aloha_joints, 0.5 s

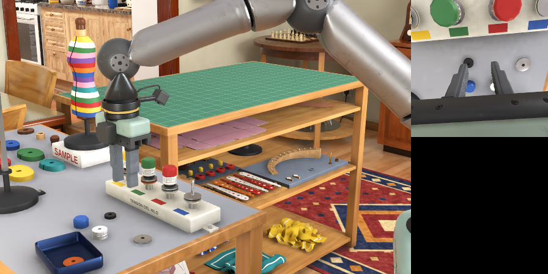R joints 3 44 31 72 -22 71 -32, 641 155 83, -1 0 -100, -87 50 1, 35. Torso joints 392. Base. Camera 207 1084 465, 27 -92 -29, -96 -28 0
[0.053, 0.760, 0.533, 1.254, -0.378, 1.233, -0.565, 0.32, 0.392, 0.000, 0.000, 0.000]

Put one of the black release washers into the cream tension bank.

[0.013, 0.878, 0.505, 1.125, -0.405, 1.232, -0.582, 0.32, 0.392, 0.000, 0.000, 0.000]
